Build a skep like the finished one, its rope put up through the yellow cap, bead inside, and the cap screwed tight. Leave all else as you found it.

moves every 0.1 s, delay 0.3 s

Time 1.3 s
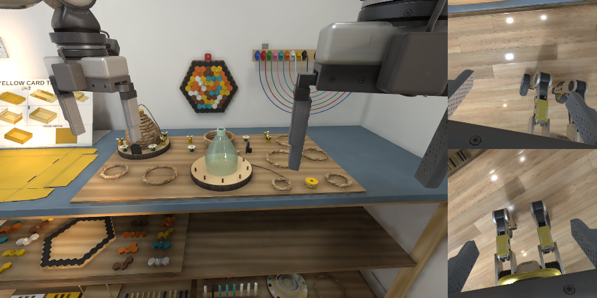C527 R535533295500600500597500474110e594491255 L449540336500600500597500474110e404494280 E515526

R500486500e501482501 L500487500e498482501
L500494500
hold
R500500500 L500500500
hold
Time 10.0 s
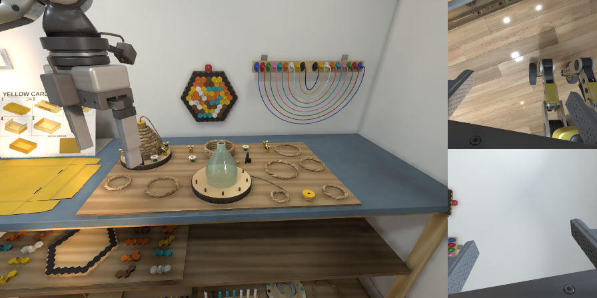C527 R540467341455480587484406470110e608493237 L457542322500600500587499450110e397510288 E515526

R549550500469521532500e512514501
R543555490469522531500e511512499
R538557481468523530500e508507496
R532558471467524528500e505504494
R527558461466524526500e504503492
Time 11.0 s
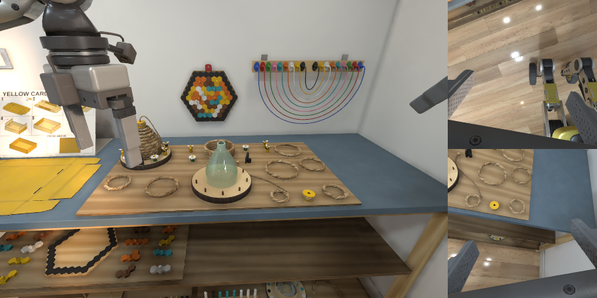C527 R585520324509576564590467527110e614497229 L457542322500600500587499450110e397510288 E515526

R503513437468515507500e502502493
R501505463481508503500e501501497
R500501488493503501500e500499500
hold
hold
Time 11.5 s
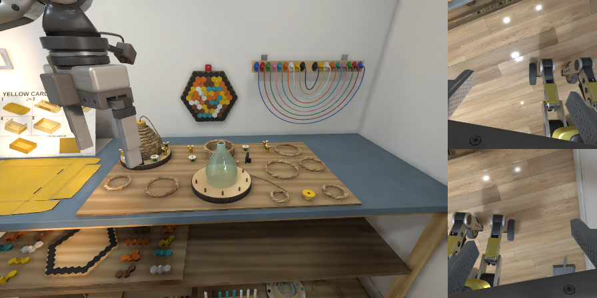C527 R587534287500600502600500501110e618501225 L457542322500600500587499450110e397510288 E515526

hold
hold
B503500499
B510500497
B521500494
B532500492
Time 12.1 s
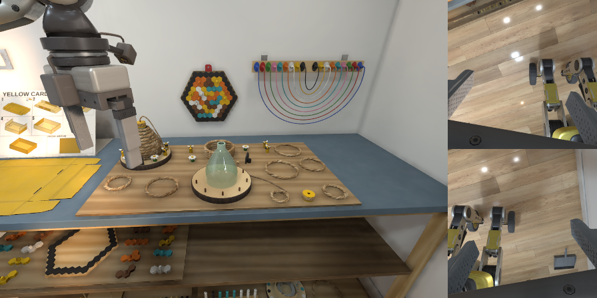C527 R587535287500600500600500500110e618501225 L457542322500600500587500450110e397510288 E515526

R501501502 B541500489
B549499486
B556499484
B561499483
B565499483
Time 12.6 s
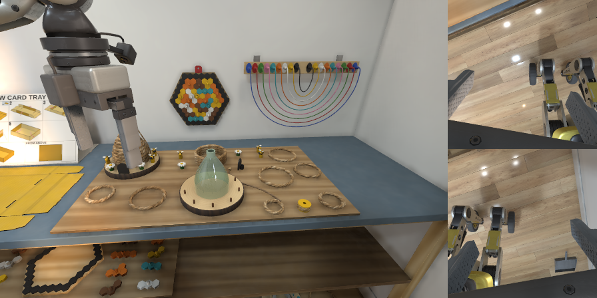C527 R587535287500600500600500500110e617501223 L457542322500600500587500450110e396511285 E515526

B566499482
B565499482
B562499483
B558499484
B552499486
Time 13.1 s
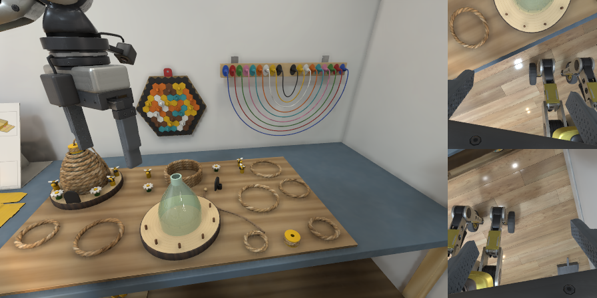C527 R587535287500600500600500500110e617501222 L457542322500600500587499450110e396510284 E515526

B544499488
B535500490
B525500492
B515500496
B505500501
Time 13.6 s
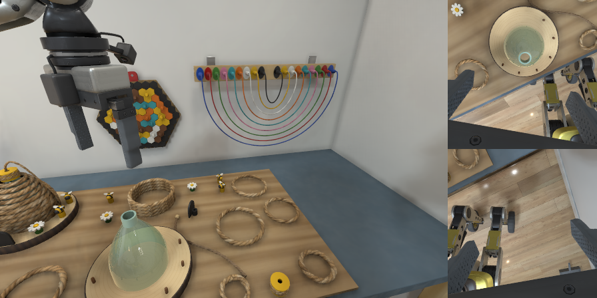C527 R587535287500600500600500500110e617501223 L457542322500600499587499450110e396510286 E515526

B500500510
B499500524
B500500540
R499500501 L499501500 B500500553
B501500562
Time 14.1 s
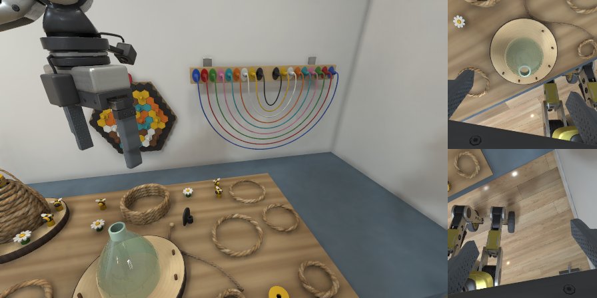C527 R587535287500600500600500500110e618501224 L457542322500600500587500450110e398511289 E515526

R499500500 B501500567
B500500569
L499500500 B500500568
B500500563
B500500555
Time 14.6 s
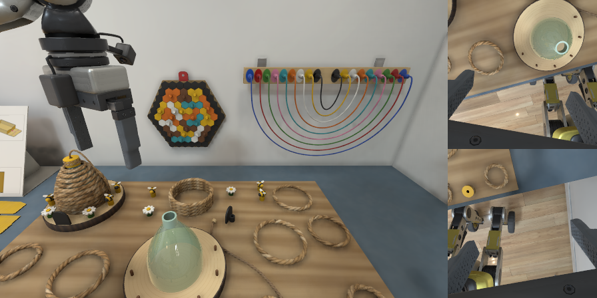C527 R587535287500600500600500500110e617501225 L457542322500600500587499450110e397511288 E515526

L501500500 B500500543
B500500529
R501500500 B500500514
R501500499 L502500501
R501500499
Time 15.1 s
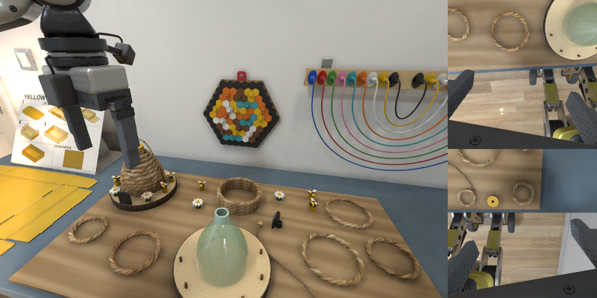C527 R587535287500600500600500500110e618501224 L456542322501600500587499450110e398511289 E515526

hold
hold
hold
E497511
E491534
E484556
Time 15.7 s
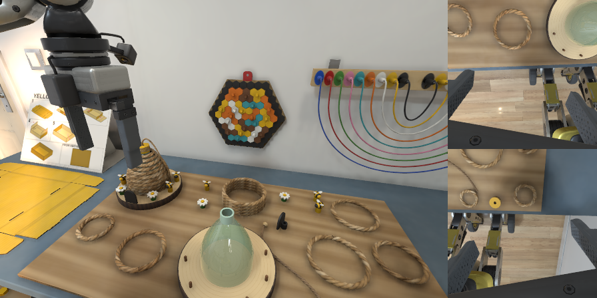C527 R587535287500600500600500500110e618501225 L457542322500600500587499450110e397511288 E515526

E483562
E487546
hold
hold
hold
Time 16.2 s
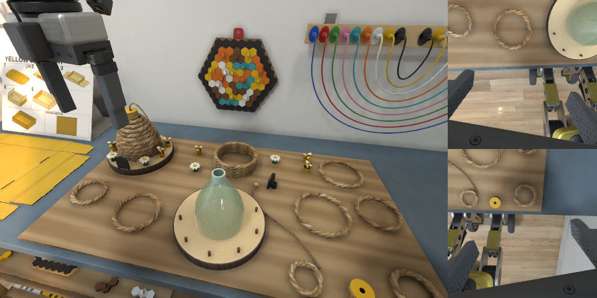C540 R584530293500600500600500506110e618496232 L451537320500600500590500455110e394506283 E511539

hold
hold
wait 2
B500500508
B500500523
L499500500 B500500540
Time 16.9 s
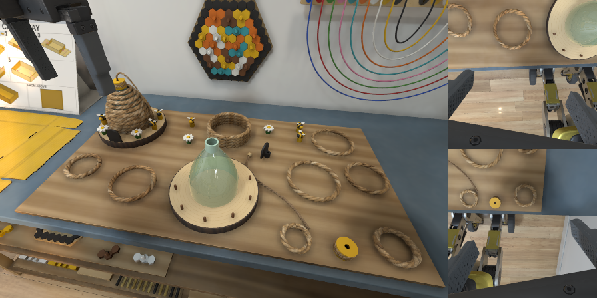C543 R582529294500600500600500508110e617495235 L450536319500600500590499457110e393504281 E510542

R499500501 B500500553
R499500501 B500500562
L499500499 B500500564
B500500561
L500500500 B500500554
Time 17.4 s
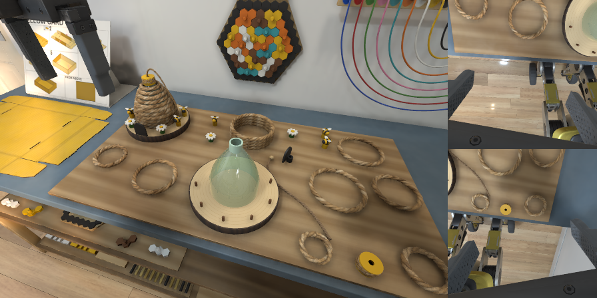C543 R582529295500600500600500508110e617494235 L450536319500600500590500457110e393504281 E510542

B500500542
B500500525
R501500499 L501500500
L502500500
hold
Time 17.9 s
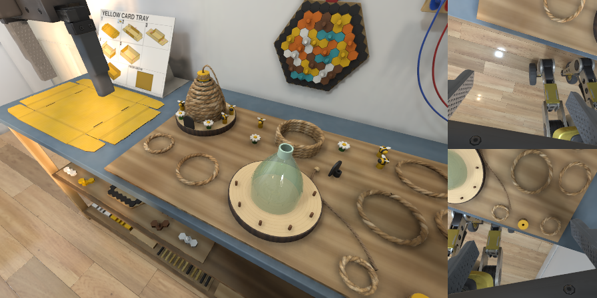C543 R582529295500600500600500508110e618494234 L450536319501600500590499457110e393505282 E510542

hold
hold
R496508509500496500460 L503503503500502500460
R491517520500490500460 L507506507501505500460
R487526532500485500460 L510509512502508499460
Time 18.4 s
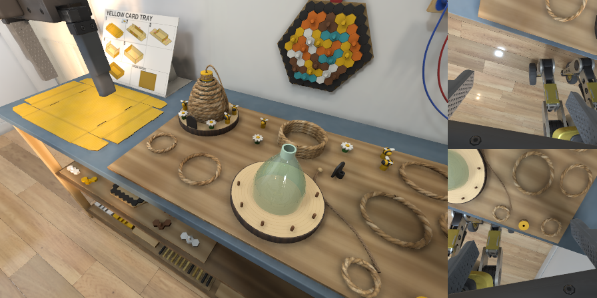C543 R582529294500600500600500508110e617495235 L450536319500600500590499457110e393504281 E510542

R483533539500481500460 L513510515502510499470
R480538544500479500463e484504540 L516513518502512498500
R479540547500478500500e480506542 L518516520502514498500
R479540547501477500500e478511543 L520517521503516498500
R480540547501477500500e476516543 L521517522503516498500
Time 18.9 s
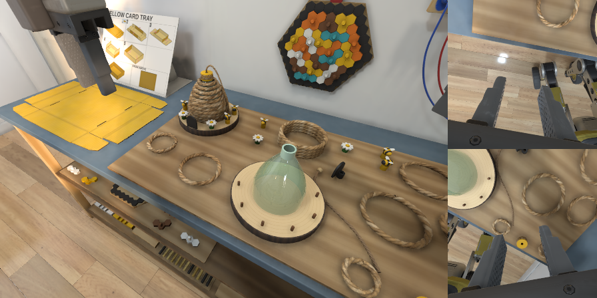C543 R576541309500600500594500533032e614495246 L455540325502600502584500445040e396505285 E510542

R480539547501477500500e473520543 L520516521503515498500
R479539547501478500500e470523541 L518515520502514497500
R480538545501479501500e468526538 L515512516502512497500
R482534541501480501500 L512510512502509498500
R486526531501485500500 L509508509501506499500
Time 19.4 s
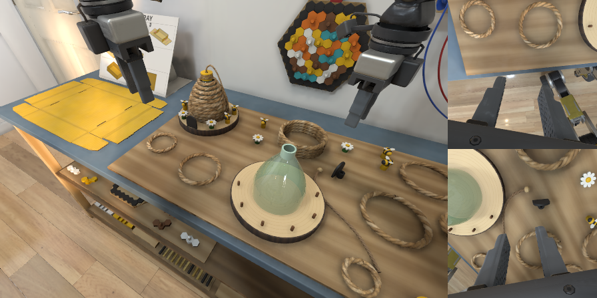C543 R565563335500600499572500569032e601502270 L466550336506600505564500423040e403506293 E510542

R491517521501490499500 L507505507501505499500
R496508511501495500500
hold
L500500500
hold
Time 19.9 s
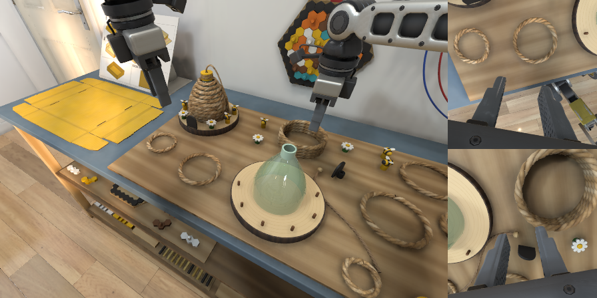C543 R557578352500600500550500587032e586515286 L472554342510599506552500415040e407508298 E510542

hold
hold
R495511503
R490523506
R488530506
R490531505e489515508
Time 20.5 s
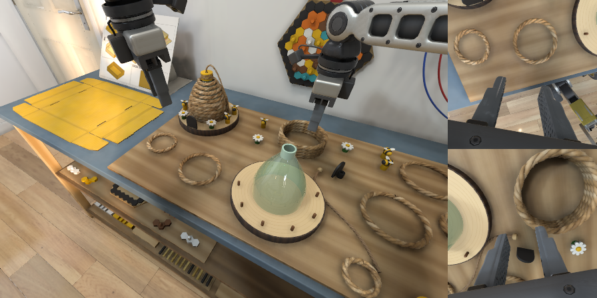C543 R557578353500600500550500587032e585516286 L472554342510599506552500415040e407508298 E510542

R494529503e491512506
R498526501
R500525500
R500524500
R500522500
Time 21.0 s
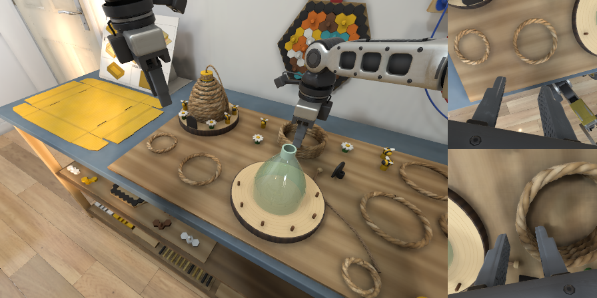C543 R552594355500600500550500587032e580523290 L472554342510599506552500415040e407508298 E510542

R500519500
R500511500
hold
hold
R500500500500500500468
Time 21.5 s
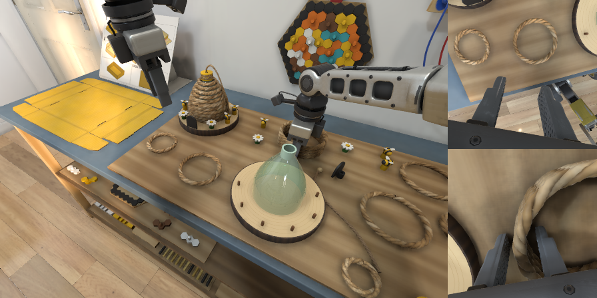C543 R552606355500600500550500587032e579531291 L472554342510599506552500415040e407508298 E510542

hold
hold
hold
R499498500
R499492500 L503502502500502500500
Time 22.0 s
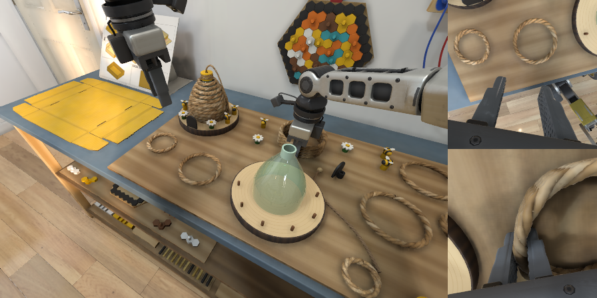C543 R552606355500600500550500587013e579531291 L472554342510599506552500415040e407508298 E510542

R498483500 L505504505500504500500
R490478499 L506505507500505499500
R480477497 L507506507501505499500
R471478496e485484503 L507506507501505499500
R466481495 L506505506501505499500
R462489495 L505504505500504499500
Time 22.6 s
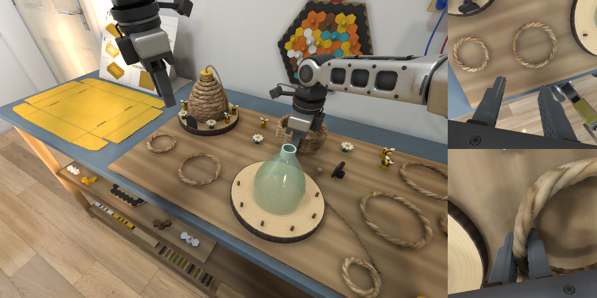C543 R549599355500600500550500587013e579528291 L474556344511599505547500412040e409509299 E510542

R460498495 L505503505500503499500
R462508495 L503502503
R465515495 L501501501
R471518496
R478518498e482509502
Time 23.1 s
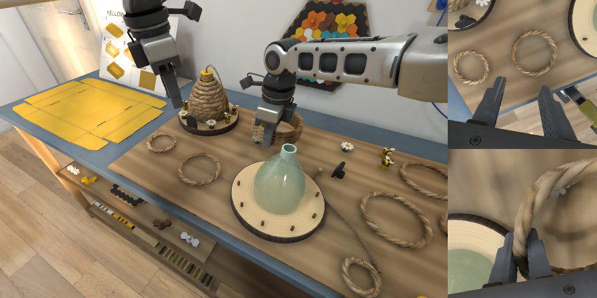C543 R529593352500600500550500587013e569523293 L477558347513599505540499408040e412511302 E510542

R487516499
R494514499
R498512500
R500510500
R501506500
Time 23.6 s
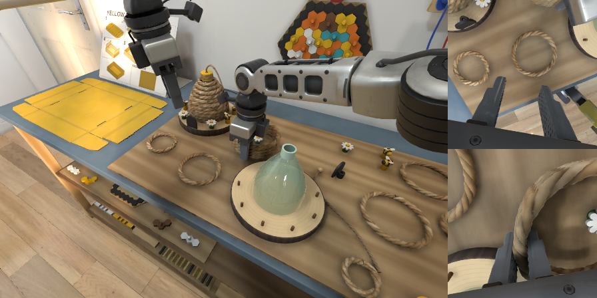C543 R517603351500600500550500587013e558530295 L477558347513599505540500409040e412511302 E510542

hold
hold
hold
R500500500500500500510
hold
hold
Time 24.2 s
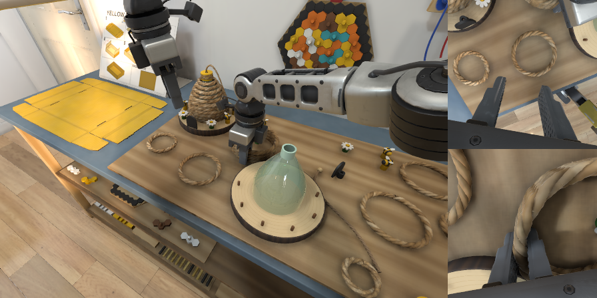C543 R517606351500600500550500587013e558532295 L477558347513599505540500409040e412511302 E510542

hold
R500493500 L503503503500503500500
R500481500 L509508508501506499500
R502469501500499500500 L517514513501510498500e514506510
R504463501500498501500 L524520519501515497500e522509514
R517465506501494504500 L530526523501519496500e528515517
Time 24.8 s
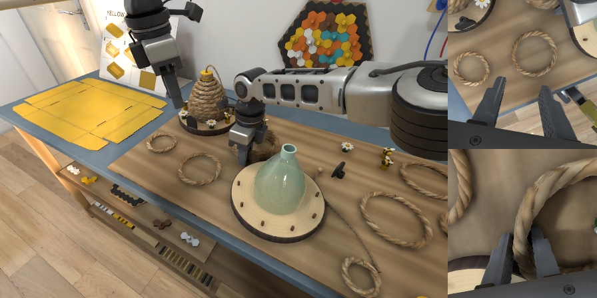C543 R517605351500600500549500587023e558531295 L477559348513599505539500408040e412511302 E510542

R537472514504487508500 L533529526501521495500e534519518
R550479519505483512500 L533528526501520495500
R552483519504482513500e539504492 L530525523501518496500
R544486515503484511500e526505494 L524520519501515497500
R531490510502488508500e513505498 L517514513501510498500
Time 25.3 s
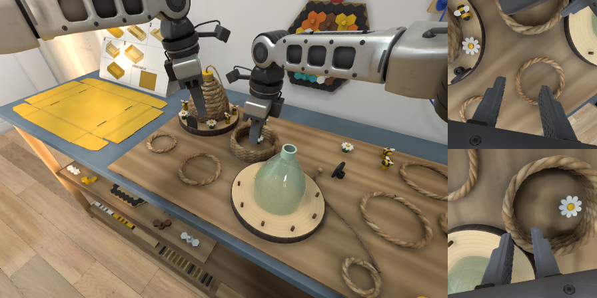C543 R525587354493600503540500592023e569522293 L491571359521598501510499400040e426518310 E510542

R518494506501493505500 L510508508500506498500
R507498503
R501500501500499500500
hold
L500500500
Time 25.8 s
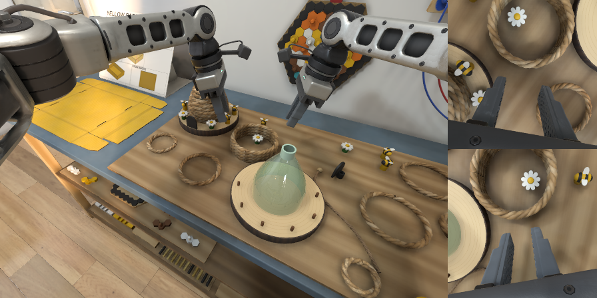C543 R546581361474596504515500599023e581525290 L503581368526597496485500401040e442527315 E510542

R499507500500500499518 L500507500
R499518500 L501518500
R498529500 L501528500
R498534500 L502534499
R498534500 L502535499
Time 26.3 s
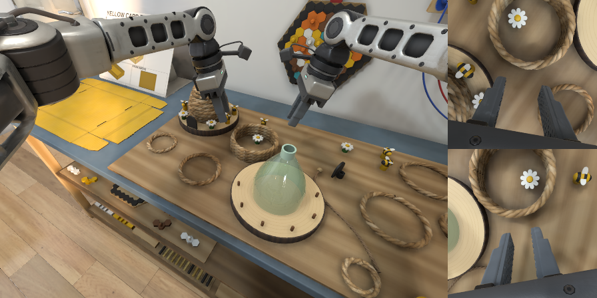C543 R546582361474597504515500599023e581525290 L503582368526597496485500401040e442527315 E510542

R499530500 L502531500
R499526500 L501526500
R499522500e496508501 L501522500
R499515500 L500515500
R500506500 L500506500
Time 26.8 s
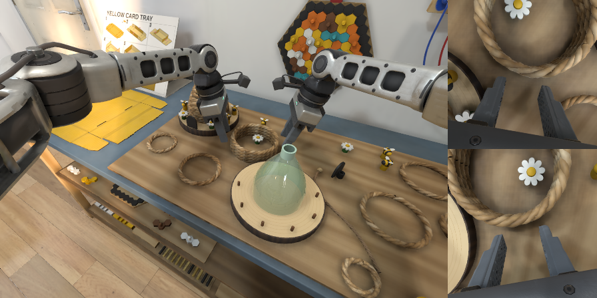C543 R545599361475597503515500599041e580535291 L504599367526597496485499401040e443536315 E510542

L500501500
R500500500
hold
R498500500 L502500500
R495500501 L505500499
R493500501 L507500499
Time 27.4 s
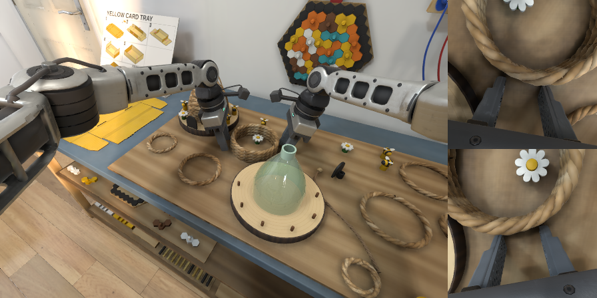C543 R545606361475597504515500599041e579538291 L504606367526597496485500401040e444540315 E510542

R494500501 L507500499e506495500
R495500501 L505500499e504496500
hold
R495493500 L504493499
R495482500 L504482499
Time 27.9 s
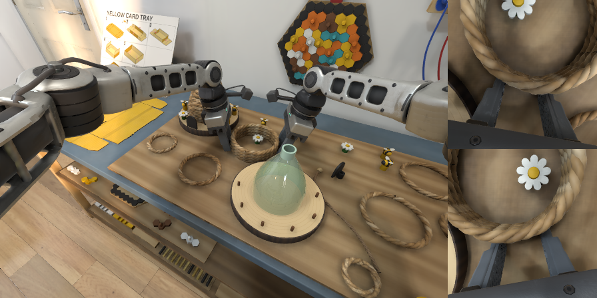C543 R543606361475597504515500599041e577538292 L506606367525597496485500401040e446539315 E510542

R496472499 L505471497
R496467498 L505466496
R496464494 L505464493500501499500
R497462489e516475491 L506463487
R499462483500501502500e520473489 L507461482e488476497
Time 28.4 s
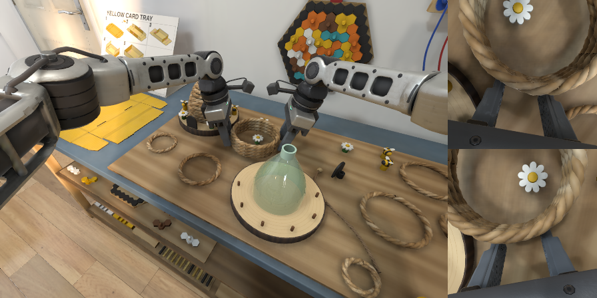C543 R543597361476597504515500599041e579532291 L506597367525597496486500401040e445534315 E510542

R499462479 L508461479500502499500e489477496
R499462477 L508462477e490479496
R499463476500501501500 L508463475e490479495
R500465474 L508465473499502498500e490480494
R500468471500501502500 L509468470
